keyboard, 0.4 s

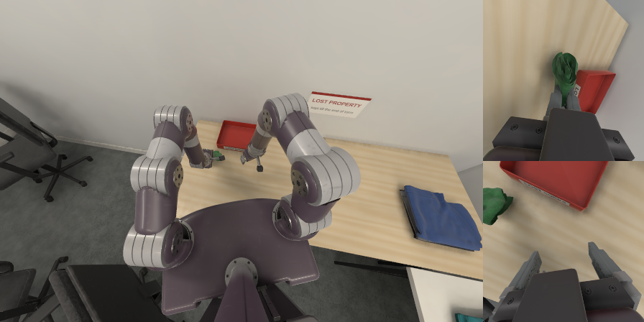R 54 751 429, -7 96 26, 91 -4 41, 94. L -171 806 466, 8 82 56, 12 -57 81, 12. Base. Camera 1665, 0 88 48, 100 0 0

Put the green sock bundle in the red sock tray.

L> d11 r28 w10 i7 e1 l1 x5
